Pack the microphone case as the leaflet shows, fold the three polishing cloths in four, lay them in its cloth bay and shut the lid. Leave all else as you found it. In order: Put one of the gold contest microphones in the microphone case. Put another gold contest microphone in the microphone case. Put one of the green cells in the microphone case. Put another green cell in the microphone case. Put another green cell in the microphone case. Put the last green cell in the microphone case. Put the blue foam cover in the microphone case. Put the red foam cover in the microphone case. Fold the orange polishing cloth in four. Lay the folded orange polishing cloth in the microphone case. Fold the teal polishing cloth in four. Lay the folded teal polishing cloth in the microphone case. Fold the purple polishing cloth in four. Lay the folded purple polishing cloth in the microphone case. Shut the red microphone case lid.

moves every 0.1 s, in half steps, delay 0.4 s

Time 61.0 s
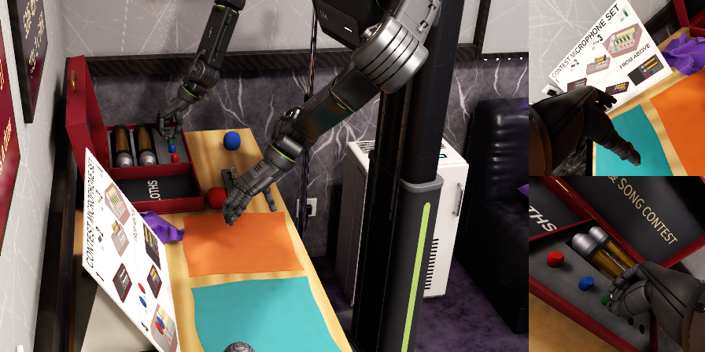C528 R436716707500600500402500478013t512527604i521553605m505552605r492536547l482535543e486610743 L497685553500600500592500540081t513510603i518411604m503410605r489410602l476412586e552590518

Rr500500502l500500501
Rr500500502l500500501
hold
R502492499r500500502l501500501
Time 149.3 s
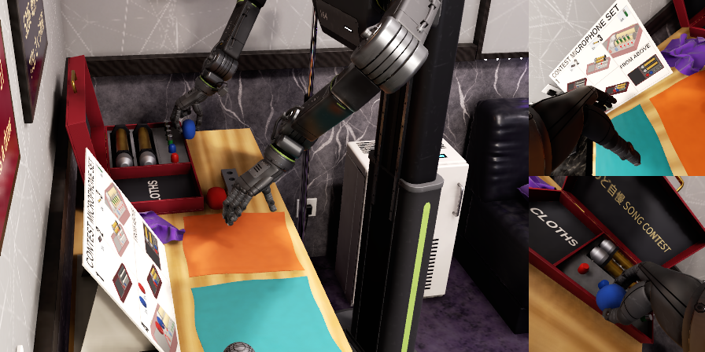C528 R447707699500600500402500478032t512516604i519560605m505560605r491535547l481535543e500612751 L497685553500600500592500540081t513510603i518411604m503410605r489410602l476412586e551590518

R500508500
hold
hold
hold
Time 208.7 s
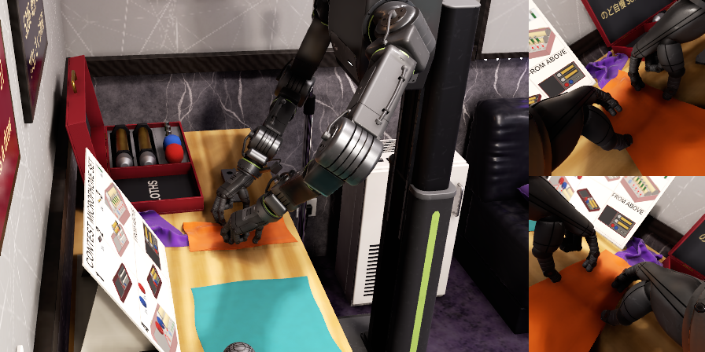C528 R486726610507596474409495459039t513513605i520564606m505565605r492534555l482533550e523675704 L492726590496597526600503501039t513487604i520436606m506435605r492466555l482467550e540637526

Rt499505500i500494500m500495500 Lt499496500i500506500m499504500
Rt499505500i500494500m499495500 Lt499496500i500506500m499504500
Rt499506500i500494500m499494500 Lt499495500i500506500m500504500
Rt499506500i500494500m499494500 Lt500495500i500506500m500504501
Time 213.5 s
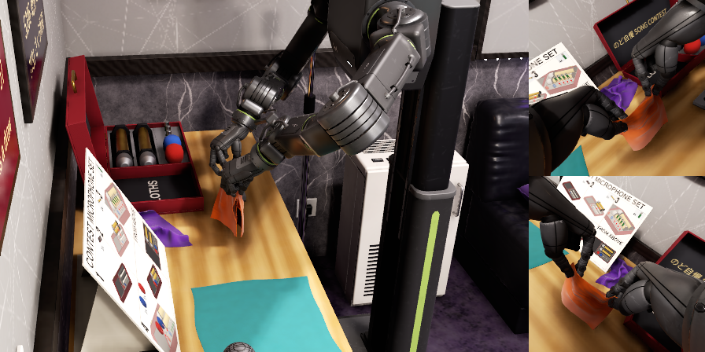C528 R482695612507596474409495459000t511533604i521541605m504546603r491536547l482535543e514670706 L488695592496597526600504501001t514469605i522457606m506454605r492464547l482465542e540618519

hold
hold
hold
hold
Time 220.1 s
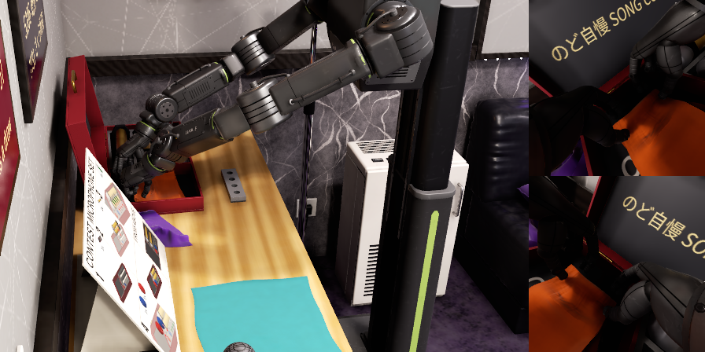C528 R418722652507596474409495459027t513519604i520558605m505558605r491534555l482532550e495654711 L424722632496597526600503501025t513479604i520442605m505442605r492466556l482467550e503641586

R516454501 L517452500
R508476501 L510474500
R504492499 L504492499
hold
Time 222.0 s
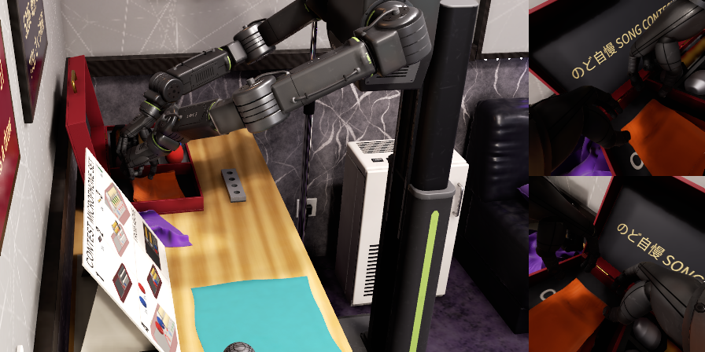C528 R423708652507597475411496455032t513517604i520562605m505562605r491534556l482533550e495650721 L429708631498597525600503497032t512483604i520438605m505438605r492466556l482467550e502635572

R619492457506460505500 L558490434493546500500
R619502450505458507500m500501500 L549498428492546503500t500501500
R620508444506458508500 L545502426492546503500t500501500
R615508445506460508500t500499500i500501500 L542502428492544506500t500501500i500499500m500499500e496424488
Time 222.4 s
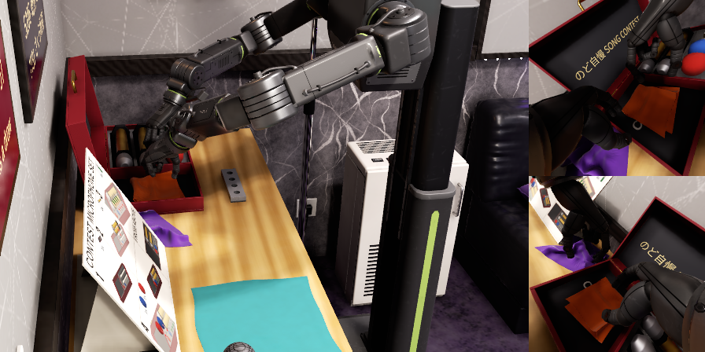C528 R443700649511598483421499438040t513513604i520565605m505566605r491534556l482533550e500647731 L445702622504598519596501471039t512486604i520435605m505435605r492466556l482467550e505625555

R593506455503468505500 L533502442493536505500e490430503
R568504468502476503500e496508488 L523502457495524503500e483438517
R551504478501482502500 L517502468495518503500
R545502480502484503500 L516498474497516502500e479452530
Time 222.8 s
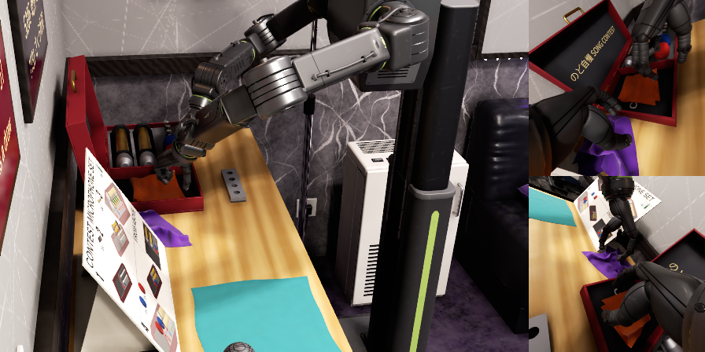C528 R463700641510599490439498421041t513512604i520566605m505567605r491534556l482533550e502649732 L453702609507599513584501445041t512487604i520434605m505433605r492466556l482467550e508615545

R545504480502484503500 L517500473496516501500e490468514
R553504474502482503500m500501500 L521500468496520501500t500501500e504484495
R567504467503476505500 L527504456494526502500e513496481
R581506459503472505500 L530508442492532503500e521504470
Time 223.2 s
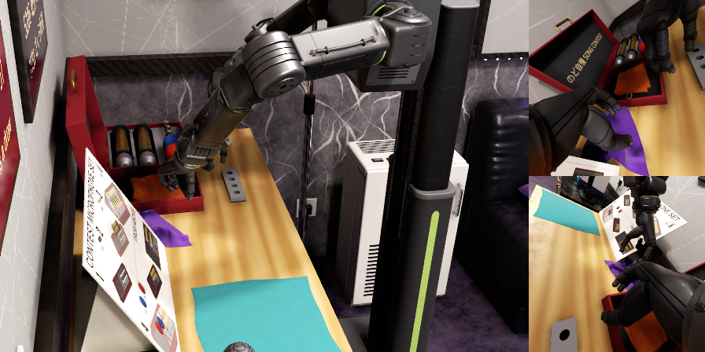C528 R475701635509599493451498413042t513512604i520567605m505567605r491534556l482533550e503651730 L456702601505599509574502433042t512488604i520433605m505433605r492466556l482467550e506605546

R584508445503468505500 L531516429493536505500e526514464
R582514432502468506500e494520465 L531522416495540506500e536528457
R573514416501468504500e492532420 L530528407496544505500e542542453
R563518406501470504500e493534407 L530534400496544505500e548558451
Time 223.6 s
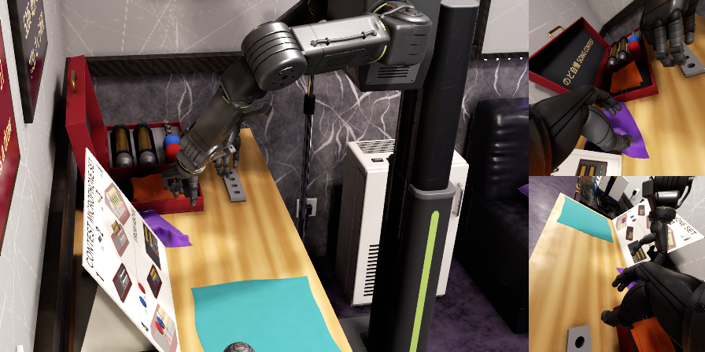C528 R485702630507600496462499407043t513512604i520567605m505568605r491534556l482533550e503653727 L459702595505600506565501424043t512488604i520433605m505433605r492466556l482467550e507601545

R557518401500472503500e491532398 L529540396498544504500e552568456
R554516400500472503500 L527538397498542504500e547572466
R555518402500472503500 L523528425498530504500e532552480
R555518402498472504500 Le516528491
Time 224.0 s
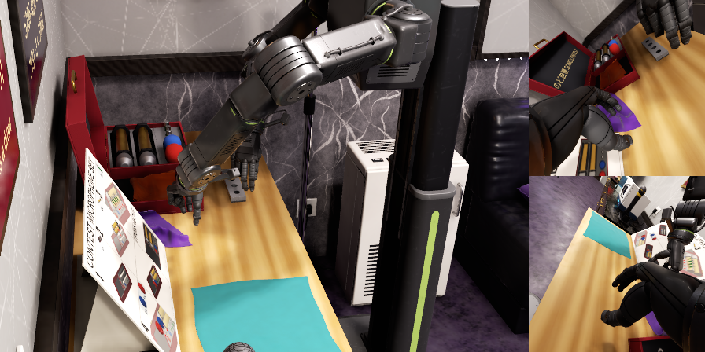C528 R498705617504600498481499402043t513512604i520567605m505568605r491534556l482533550e502658718 L464706580502600502544501410043t512489604i520433605m505433605r492466556l482467550e513605538

R554516403498472504500 L506502491
R554516403497472502500
R554518403497472502500
R550516405497474502500
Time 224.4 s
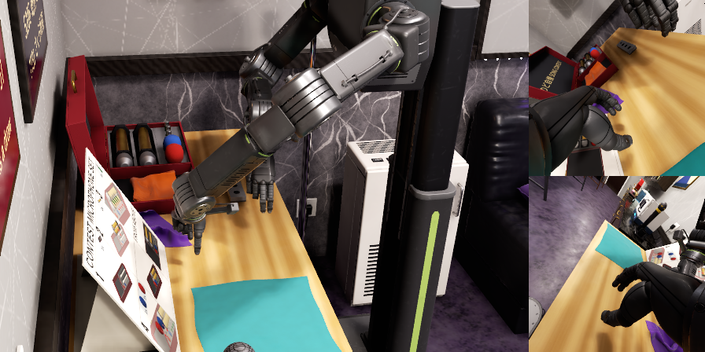C528 R507708599503600500498500400043t513512604i520567605m505568605r491534556l482533550e500663700 L468713564500600501523501403043t512489604i520433605m505433605r492466556l482467550e521616531

R536512433498480504500
R520504466498490501500
hold
hold
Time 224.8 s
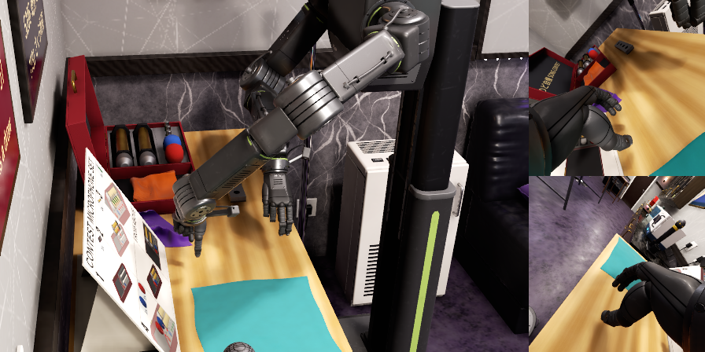C528 R516712581501600499516499401043t513512604i520567605m505568605r491534556l482533550e501663681 L468713563500600500522500402043t512489604i520433605m505433605r492466556l482467550e522617530

hold
hold
hold
R500500503 L501498502
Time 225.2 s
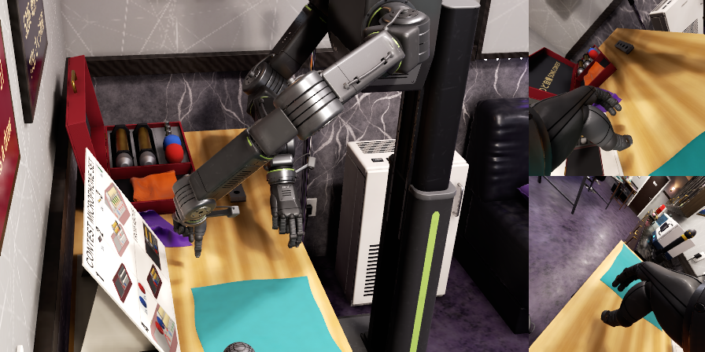C528 R519713574500600499522499402043t513512604i520567605m505568605r491534556l482533550e503662671 L468713563500600500522500402043t512489604i520433605m505433605r492466556l482467550e522617530

R499500506 L500498503
L499498506
hold
hold
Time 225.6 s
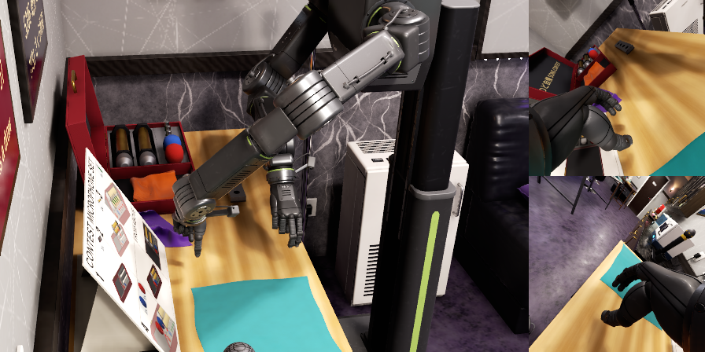C528 R519713575501600498522498402043t513512604i520567605m505568605r491534556l482533550e503662671 L468713563500600500522500402043t512489604i520433605m505433605r492466556l482467550e522617530

hold
hold
B500506500
B500516500
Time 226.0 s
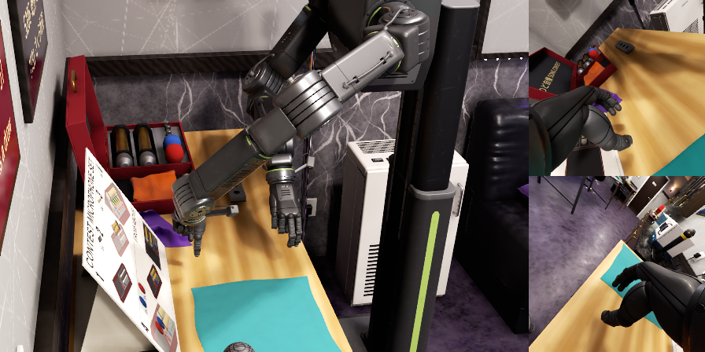C528 R518713575501600498522498402043t513512604i520567605m505568605r491534556l482533550e503662672 L468713564500600500522500402043t512489604i520433605m505433605r492466556l482467550e521617531

B500528500
B499539500
B499547500
B499552500
B500554500
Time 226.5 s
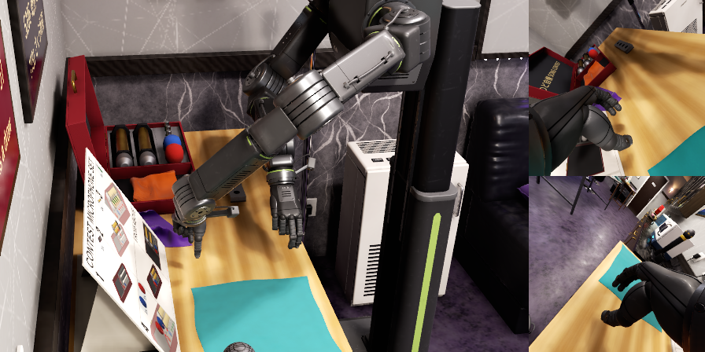C528 R519713572501600498522498402043t513512604i520567605m505568605r491534556l482533550e504662669 L468713561500600500522500402043t512489604i520433605m505433605r492466556l482467550e522617528

B500552500
B499547500
B499540500
B500531500
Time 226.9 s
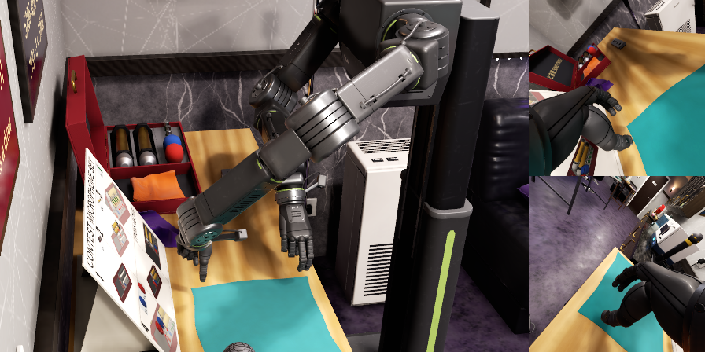C528 R524713550500600498522498402043t513512604i520567605m505568605r491534556l482533550e508662650 L473713539500600500522500402043t512489604i520433605m505433605r492466556l482467550e526617509

B500519500
B500508500
hold
hold
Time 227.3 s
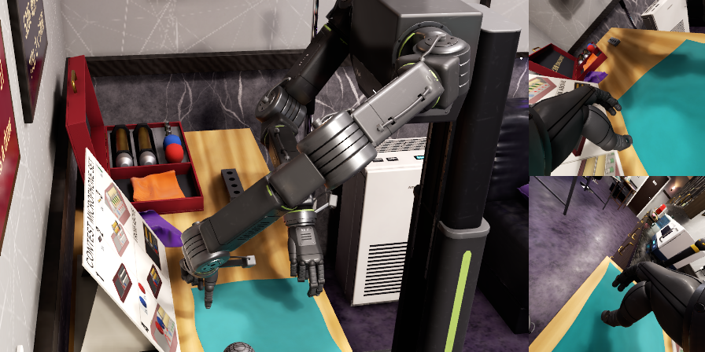C528 R528713531500600499522499402043t513512604i520567605m505568605r491534556l482533550e512662630 L477713520500600501522501402043t512489604i520433605m505433605r492466556l482467550e531617489

hold
hold
hold
hold
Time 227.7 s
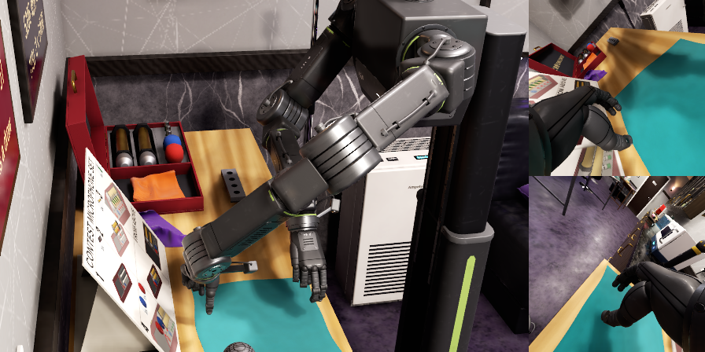C528 R528713529501600498522498402043t513512604i520567605m505568605r491534556l482533550e513662625 L478713517500600500522500402043t512489604i520433605m505433605r492466556l482467550e531617484

hold
R501502504 L501502504
R502520503 L501520504
R502540503 L502540503e499546513
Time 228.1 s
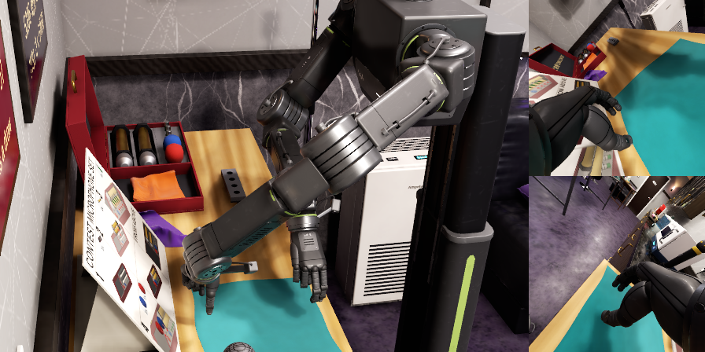C528 R529713528501600499522498402043t513512604i520567605m505568605r491534556l482533550e514662625 L478713517500600501522501402043t512489604i520433605m505433605r492466556l482467550e532617484

R502556503 L502556503
R502558506 L501558502
R502546506 L501546504
R501530504 L501530504
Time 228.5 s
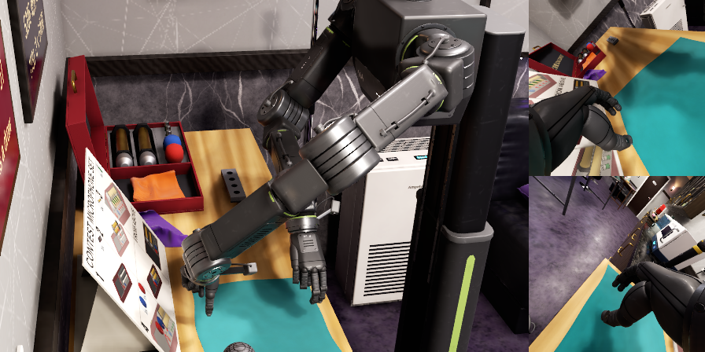C528 R529715528501600498522498402043t513512604i520567605m505568605r491534556l482533550e514663625 L478715517500600500522500402043t512489604i520433605m505433605r492466556l482467550e531618484

R501520504 L501518504
R502516503 L501514502
hold
R501504502
